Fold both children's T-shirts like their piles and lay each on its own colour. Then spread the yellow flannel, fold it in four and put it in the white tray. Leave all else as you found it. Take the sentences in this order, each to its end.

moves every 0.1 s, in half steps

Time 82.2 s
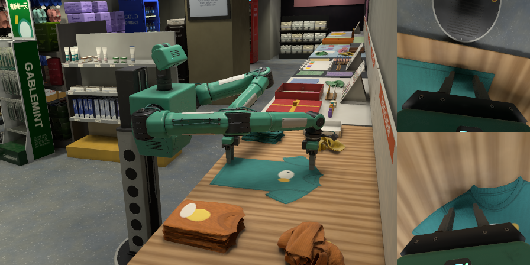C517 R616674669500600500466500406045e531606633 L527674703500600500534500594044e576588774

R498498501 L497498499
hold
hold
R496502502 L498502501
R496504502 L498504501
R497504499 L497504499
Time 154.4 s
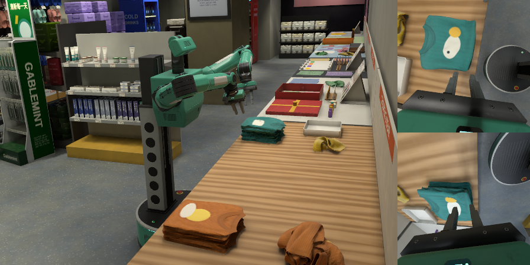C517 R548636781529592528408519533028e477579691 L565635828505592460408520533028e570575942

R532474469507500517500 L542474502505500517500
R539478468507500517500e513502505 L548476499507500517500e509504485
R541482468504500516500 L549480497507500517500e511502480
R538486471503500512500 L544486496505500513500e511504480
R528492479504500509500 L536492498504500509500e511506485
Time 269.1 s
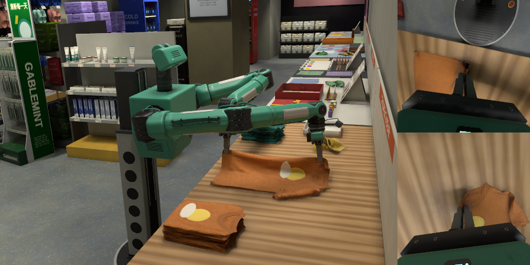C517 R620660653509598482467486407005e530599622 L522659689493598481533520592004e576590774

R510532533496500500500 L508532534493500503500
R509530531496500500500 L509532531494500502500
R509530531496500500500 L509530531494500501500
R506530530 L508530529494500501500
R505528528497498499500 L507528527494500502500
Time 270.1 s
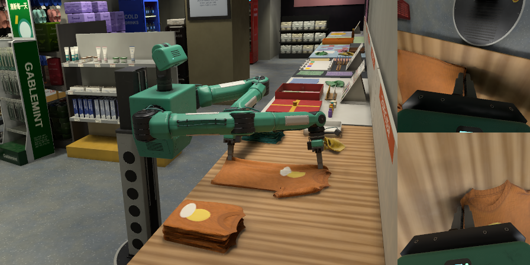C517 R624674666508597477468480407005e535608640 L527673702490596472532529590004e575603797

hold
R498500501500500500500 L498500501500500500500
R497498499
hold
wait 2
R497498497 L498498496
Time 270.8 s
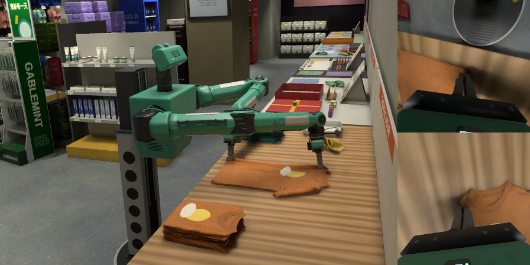C517 R625674666508597476468480407005e536609641 L527673702490596472532529590004e574604798

R496498495 L498498494
hold
hold
hold
R497498499500500500540 L497498499500500500540
hold
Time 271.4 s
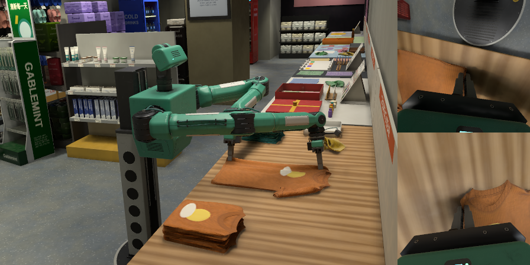C517 R625674666508597476468480407006e536609641 L527673702490596472532529590008e575604797

R496498500
hold
hold
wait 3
R497492499 L498492501
R498484501 L500484504
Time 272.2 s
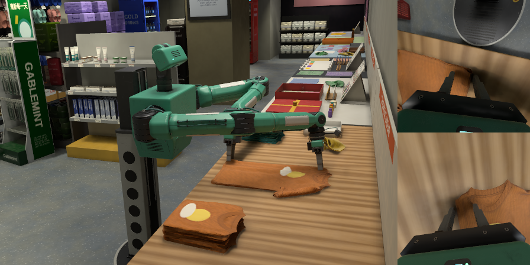C517 R625674666508597476468480407045e535608641 L527672702490596472532529590044e575603798

R497470503 L501472506
R497458503 L499458509
R497454499502500499500 L498454505502500499500
R496460495504502500500 L497460497507500497500
R492466482508502499500 L494468481514500496500e507460449
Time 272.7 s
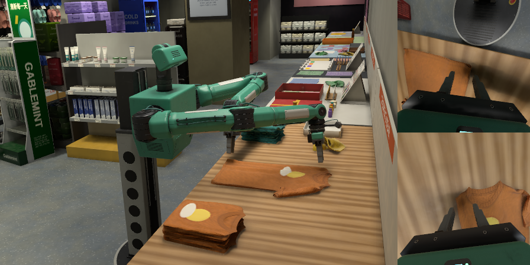C517 R625665666508597477468481407045e535603640 L527663704491596474532527591044e573597799

R485472465514500496500 L488474462519500494500e512454410
R477476447518500497500 L480480443521500493500e511458382
R475480435518500497500 L473482431521500493500e503460368
R475484435516500497500 L472486429520500491500
R476490438514502498500 L473490431520500491500
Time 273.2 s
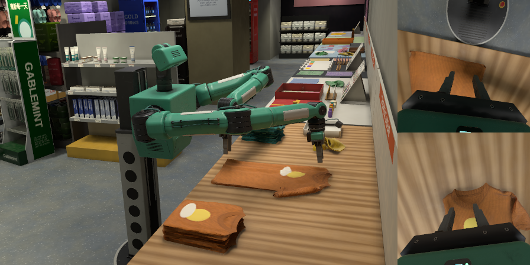C517 R620659654511599490467494406045e529600618 L523658691496600491533510594044e574585768

R477496440511502500500e476496443 L476496434515500494500
R478502442e478500453 L479502440
R478504448 L479508446
R479510450 L480514448500500500500
R482512451 L481518450
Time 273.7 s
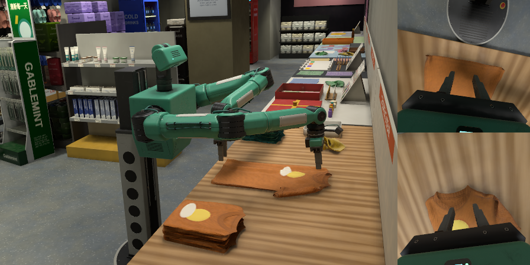C517 R614660637511599496466500406045e522600604 L517659672500600500533500594044e570584745

R483514455 L483518455
R486512467 L485516465
R489510479 L490512476
R493506488 L495508487
L497502497
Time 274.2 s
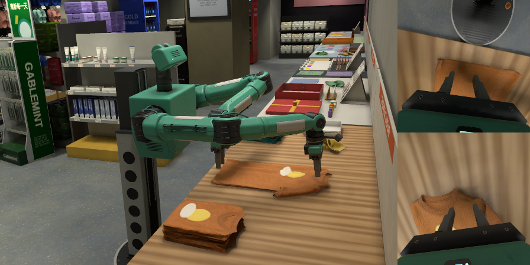C517 R611664629511599496466500406045e518602597 L514663663500600500533500594044e568587735

hold
hold
hold
hold
R500496504 L500498504
hold
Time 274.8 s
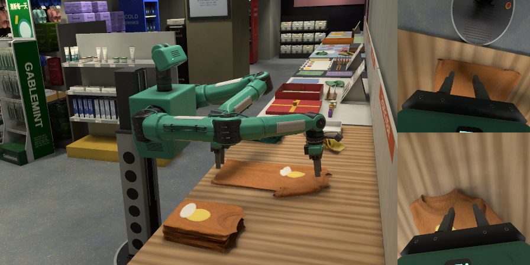C517 R611663629511599496466500406045e518602598 L514663663500600500533500594044e568587735

hold
hold
R498508501 L498508501
R497518499 L496518502
R497528497 L496526502
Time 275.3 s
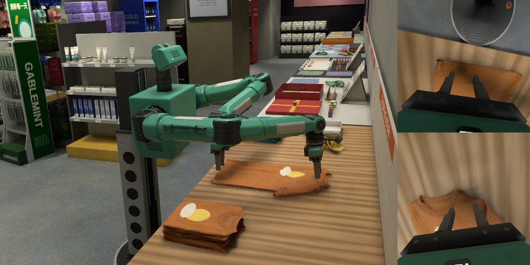C517 R611666629511599496466500406045e518603598 L513666663500600500533500594044e568589735

R497534497 L496530502e499510492
R497536497500498500500 L496532500e502514495
R496534495 L496532500
R497528497 L496528502
R497522499499500498500 L498520501
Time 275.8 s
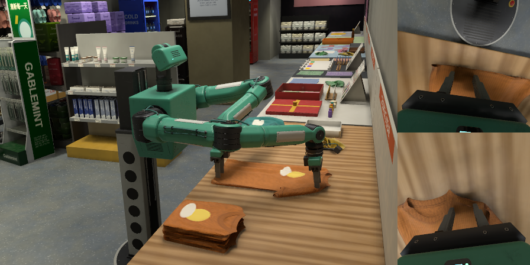C517 R611676627511599496467500406045e518607597 L513674663500600500533500594044e568592733

R498510501 L498510501
R496502502
hold
L499498503
hold
R498500501 L499500503
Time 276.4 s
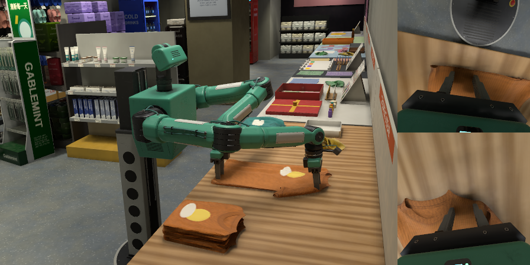C517 R610677627512599496467500406045e518608596 L513675663500600500533500594044e568593732

R498502501 L499502503
R500504500 L498504501
R501506502 L498504501
R499506503 L499504503
L499504503
hold
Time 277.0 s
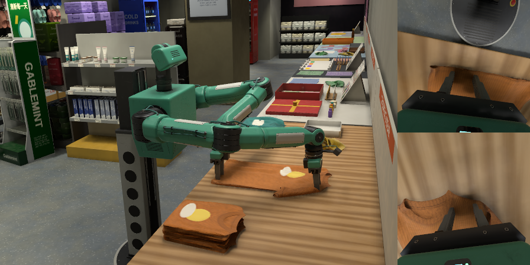C517 R611677627512599496467500406044e518609596 L513676663500600500533500594044e568594732

hold
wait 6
R499506503500500500490 L499504503500500500490
R500506504 L500504504
R501506508500500500497 L502504510500500500497
R501506508 L502504510500500500490
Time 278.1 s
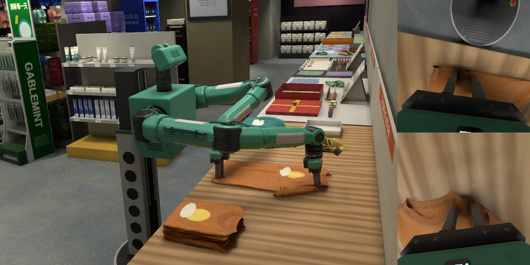C517 R611677628512599496467500406032e518609597 L513676664500600499533501594032e568594733

hold
L500504504500500500509
hold
hold
R498506505500500500503
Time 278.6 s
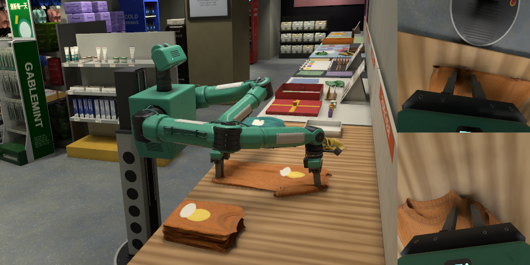C517 R611677628512599496467500406032e518609597 L513676664500600499533501594034e568594733

hold
hold
R499506503500500500497
R499506503500500500490 L499504503502500499490
R501506506 L501504506
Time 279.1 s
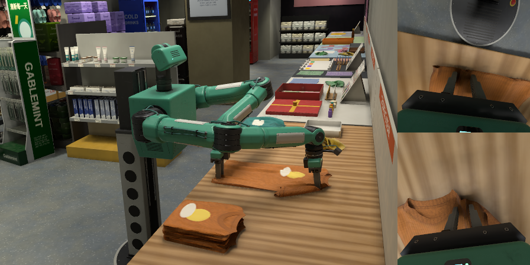C517 R611677628512599496467500406025e518609597 L513676664500600499533501594033e568594733

R499506509498500501497 L502504510
R500506511 L502504510
hold
hold
hold
hold
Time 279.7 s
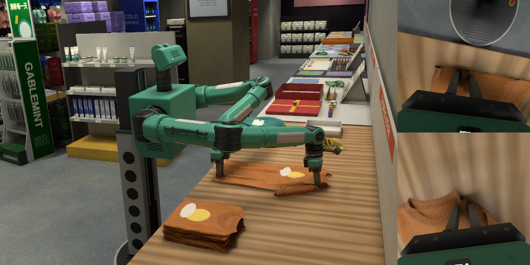C517 R611677629512599496467500406022e519609598 L513676665500600500533500594024e569594734

R500506504500500500491 L500504504500500500489
R501506506 L501504508
R500506511 L503504512
R500506511 L502504510
hold
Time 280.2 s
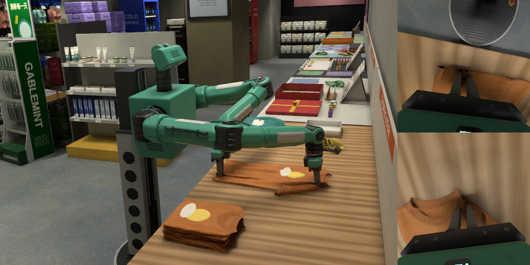C517 R612677630512599496467500406013e519609599 L514676666500600499533501594013e569594735

hold
hold
R499506503501500502493 L500504504500500500493
R500506504501500502493 L501504506500500500493
R499506509500500500500 L502504510
hold
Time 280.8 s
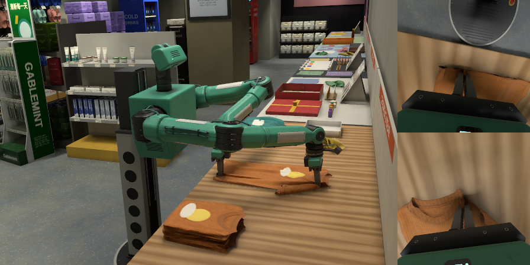C517 R612677631511599496467500406005e520609599 L514676667500600499533501594005e569594736

L501504506
hold
R500506504
hold
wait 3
R499500507 L501500508
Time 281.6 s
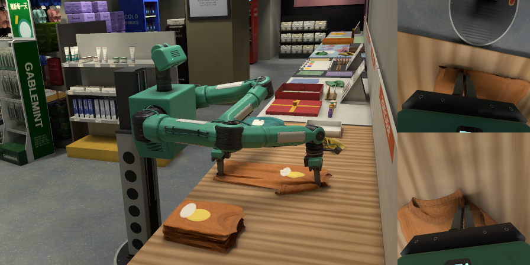C517 R612677631511599496467500406005e520609600 L514676667500600499533501594005e570594736

R500494511 L501492513
R505484517 L503482518502498499500
R507472521 L505474522
R507464527 L505466526502500499500
R509458531 L506460530
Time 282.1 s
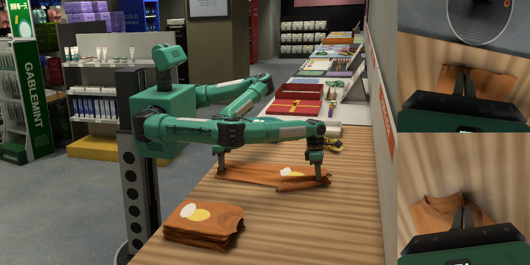C517 R614671636511599496467500406004e522607602 L516670672500600500533499594004e570590741

R510456533 L510458533
R509456535 L510458533
R509456535 L509458535
R510456535 L509458535
R510458535 L510456535
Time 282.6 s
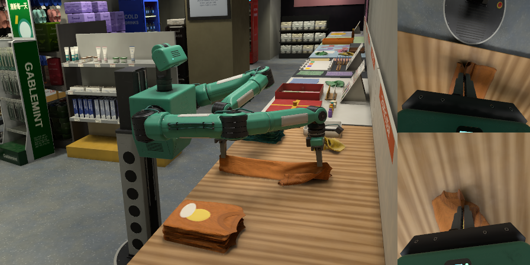C517 R617660645511599496467500406004e525601609 L519659681501600500533500594004e572584752

R509458535 L510458535
R510456535 L510458535e501478548
R511458537 L509460535e499478548
R510460535 L509460535e500484550
R509458537 L509460537e498486551
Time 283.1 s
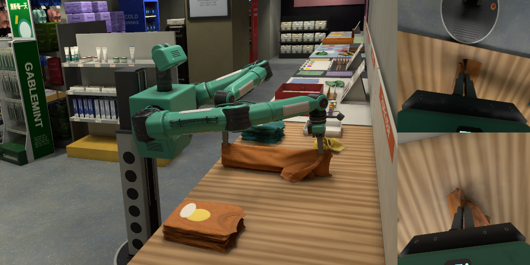C517 R621649655511599496467500406004e529596619 L522648691501600500533500594004e572578765

R509458537 L511460537e498488551
R509460537 L511460537e496488552
R510460535 L511462537e496490552
R509464535 L510464533501500502500e494492548
R508468529 L508470529
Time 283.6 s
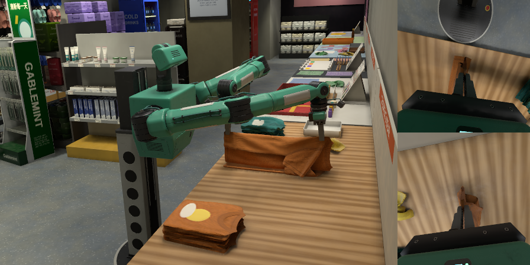C517 R624640664511599496467500406004e532592630 L525638700500600500533500594004e570574779

R506474524 L506474525
R503480518 L503480518
R501486513 L503486512
R500492504 L500494504
hold
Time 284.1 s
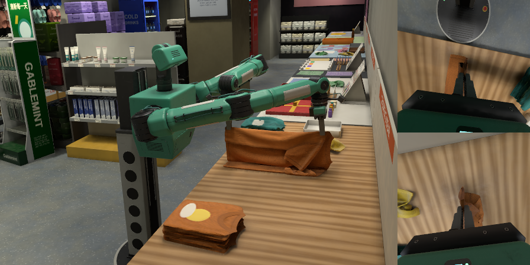C517 R626635668511599496467500406004e533590637 L527634704500600500533500594004e569573786

hold
hold
hold
hold
R494498496 L497498497
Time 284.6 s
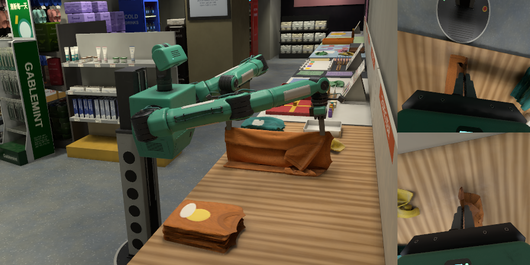C517 R626635668511599496467500406004e533590637 L527634704500600501533500594004e569573785

hold
L495498498
hold
L497500499
hold
hold
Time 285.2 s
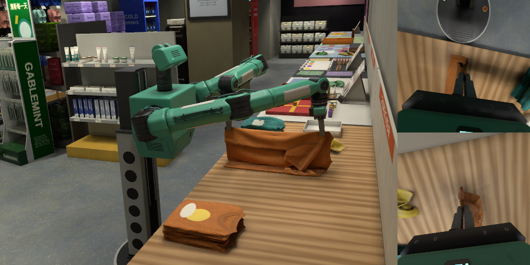C517 R625635668511599496467500406004e532590636 L527634704500600501533500594004e569573785

hold
hold
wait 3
R497494499 L496494500
R497490499 L496492500
R499484498 L496490500
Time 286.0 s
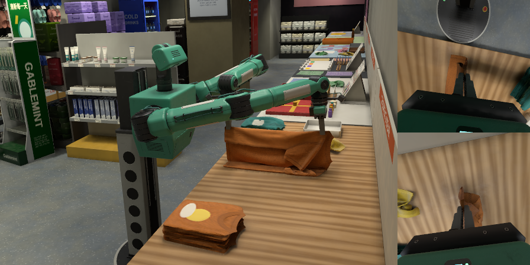C517 R626634668511599496467500406004e532590637 L526633704500600501533500594004e569572785

R499482498 L496488500
R499480498 L496486500
R499482498 L496488500
R499484498 L496490500
R499486498 L496490500
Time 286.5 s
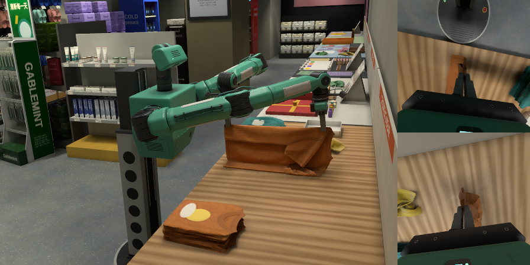C517 R626630668511599496467500406004e533588639 L526631704500600500533500594004e569571785

hold
hold
R497498497
hold
hold
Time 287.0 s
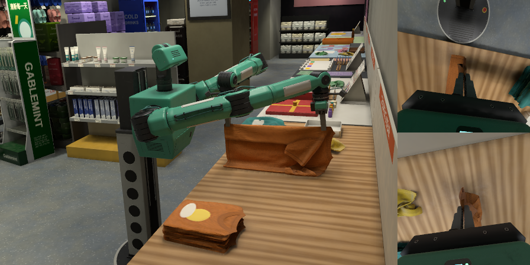C517 R627629667511599496467500406004e533588640 L526630704500600501533500594004e569571785

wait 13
R496500495502500499500 L497500497
R494504492 L494504492
R493508488502500499500 L494506485501500497500
R489510485504500498500 L492508482503500497500
R489514479506500498500 L491512480504500498500
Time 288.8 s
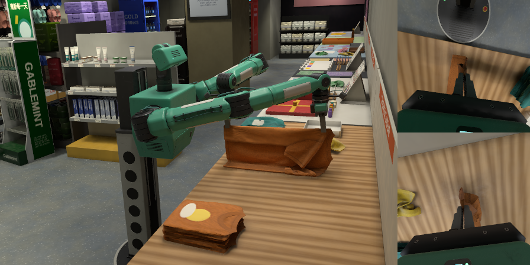C517 R626631665512599498467502406004e532588635 L525632702501600501533498594004e569570781

R488518477506500498500 L490516476506500498500
R489522474506500498500 L488520472506500498500e500496454
R488524472506500498500 L488522471506500498500
R486526473506500498500 L488524472506500498500
R487528475507500497500 L488526472506500498500
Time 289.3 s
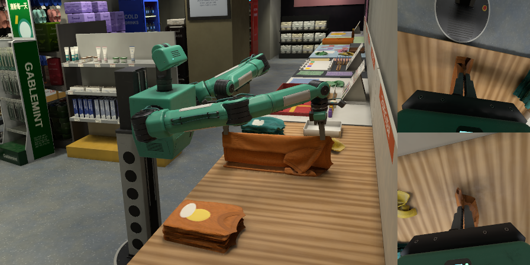C517 R623637659514599502467507406004e529592622 L523637695503600506533493594004e569570768

R487530475507500497500 L489530474506500498500
R490532476507500497500 L490532476506500498500
R491532478506500499500 L491532478506500498500
R489534479506500499500 L491532480507500497500
R489534479507500497500 L491532480507500497500
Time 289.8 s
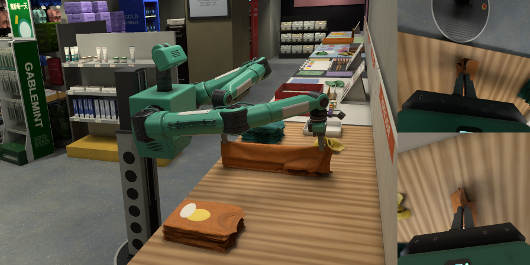C517 R621647652515598509467514407004e526598612 L520646688505599513533486593004e569573755

R490532476507500497500 L491534480506500498500
R490532476506500498500 L491534478506500498500e495512458
R489534479506500498500 L491534478506500498500
R489532479507500497500 L491530478506500498500
R488532477507500497500 L491530478506500498500
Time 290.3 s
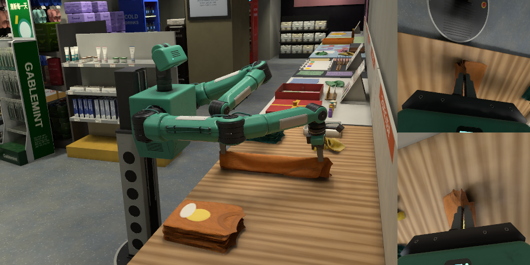C517 R618657646518597515467521408004e522604602 L518656682507598519532480592004e567576743

R490530476507500497500 L490530476506500498500
R489530474508500499500 L490530476507500497500
R489528474508500499500 L489528474507500497500
R487528475506500498500 L489528474506500498500
R487528475506500498500 L490528476506500498500
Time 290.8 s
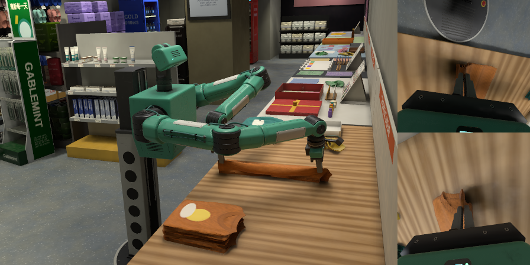C517 R616665638520595522468527409004e517610595 L516664674509596525532473591004e564581730

R488526477507500497500 L490526476507500497500
R491524478507500497500 L490524476506500498500
R491520480506500498500 L491520480504500498500
R493518483504500498500 L494516485504500498500
R493514488504500498500 L495514487504500498500
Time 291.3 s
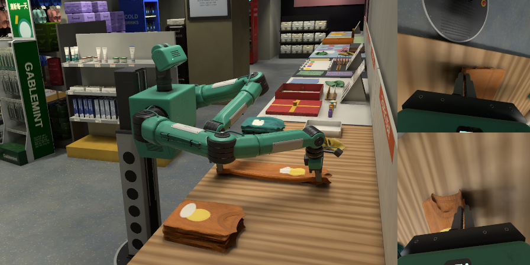C517 R613672633522594527468533411004e512616589 L514670669511595530531468590004e560586721

R493508490 L496510491
R495504493 L498506494
L497502499
R499500503
L498498501
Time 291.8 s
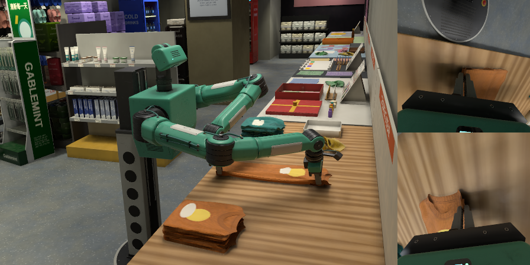C517 R613674630523593528469534411004e511617588 L513672666511594531531467589004e559587718

L498498501502500499500
hold
hold
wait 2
R500496504 L500498504
R501496506 L502498506
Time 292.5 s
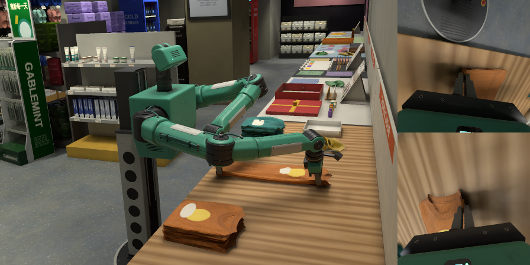C517 R613674630523593528469534411004e511617588 L513672666512594532531466589004e558587718

hold
R499498503
hold
hold
hold
R499498503502500499540 L499498503500500500540
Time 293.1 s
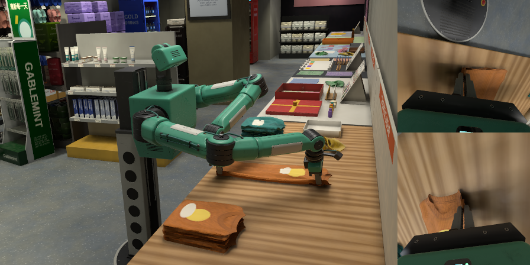C517 R613674631523593528469534411006e511617588 L514672667512594532531466589005e559587718

R499498503502500499540 L499498503500500500540
R498498501500500500533 L499498503500500500536
hold
hold
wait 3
R499494503 L498496501
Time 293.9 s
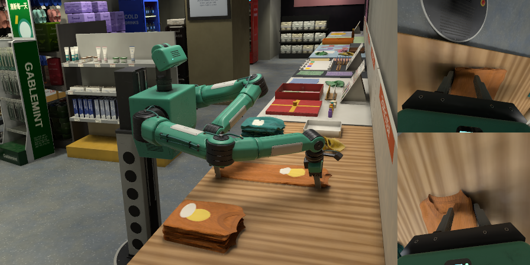C517 R613674631523593529469535412049e511617588 L514672667512594532531466589050e559587718

R498486501 L497486499
R497476499 L497476497e496484502
R495468498 L496466495
R494462496e499478498 L496462495
R496460495 L497464497497498499500
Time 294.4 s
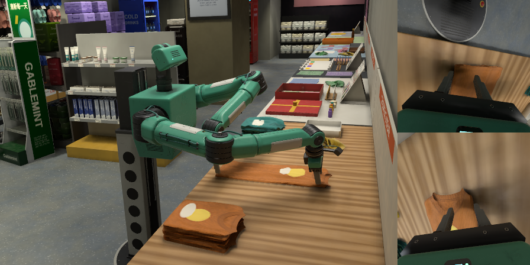C517 R612668630523593529469535412049e510614587 L513666665512594532531466589050e557583719

R498466494501504502500 L498468501496494500500
R494474496502512506500 L502478504492486501500
R490480498504518509500 L507484510490480502500
R487482501505522511500 L513486516487476501500
R484484503505524511500 L518486521486474502500
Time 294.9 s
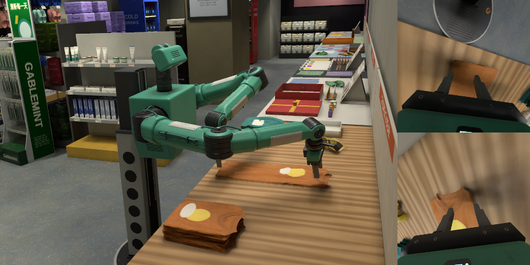C517 R611661629521594529456535417049e510610587 L515660667507596526518473594050e560580726

R477484503507526512500 L522488526484472503500
R474484505507524512500 L528490530486474502500
R471486508507524512500 L532490534485474500500
R467488510505524511500 L535490535485474500500e523490575
R465490510505524513500 L538492538486472502500e523494579
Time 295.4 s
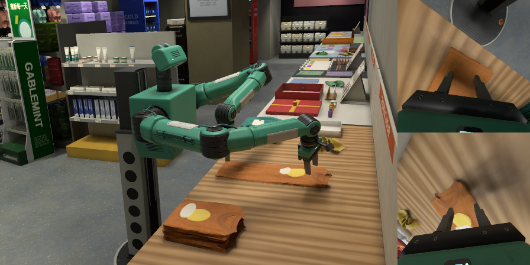C517 R604658630517594530434534432049e506608583 L523657674500599513494487599050e568577744

R465490510507524512500 L539494536486474502500e520500578
R465492510507524512500 L541494535486474502500
R463494511507524512500 L540494533486474502500
R463494511505524513500 L541496530486474502500
R464496513505524511500 L540498527486474502500
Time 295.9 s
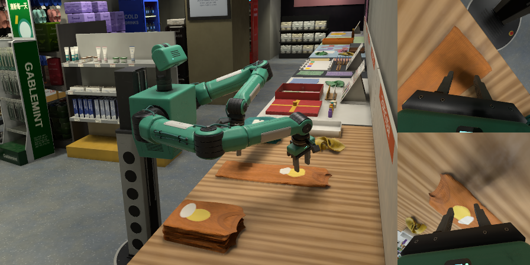C517 R594656632513594532417528451049e501606578 L534656683497600498469500595050e572578766

R466496512507524510500 L537498521487474501500
R466498512507526510500 L537498517488472503500
R469498513505526511500 L537498510490472507500
R469500513505526511500 L537500510492472508500
R469500515504524509500 L538502508492472508500
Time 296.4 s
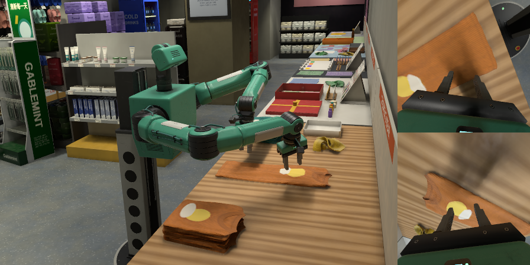C517 R586656635512593534406521474049e496605574 L545656687494599487446508584050e573582781

R468502516504526509500 L542502506493472509500e500514535
R467504519504526509500e488492492 L544504505493472509500
R467504519504526509500 L545504503493472509500
R467504519504526509500 L546506502493472509500
R467508519504526509500 L548508499493472509500
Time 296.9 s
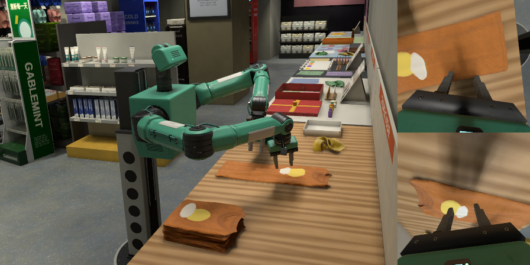C517 R578657639512593534401514496049e492604572 L556657688490597480427507568050e573586790

R467508520504524509500 L547508498492472508500
R467508520504524509500 L549508497494474507500
R469508520504524509500 L544508496494476507500
R473508518503520507500 L542508495494478507500
R475506517502518506500 L537508495494480507500
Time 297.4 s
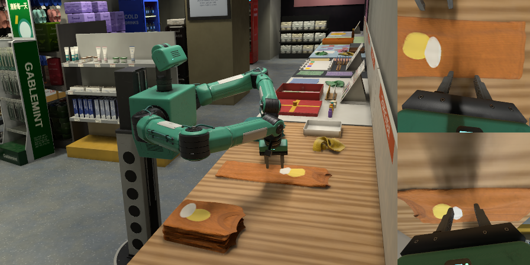C517 R569660645512593534402505521049e489604570 L570660686488595470411503546050e574592794

R478506514502516506500 L531506496496484506500
R481506512502512506500 L524504496497486503500e501502497
R485504511502510504500 L518504497497488503500
R488502507501508502500 L514504496496492502500
R492502506501504502500 L510502498498494501500
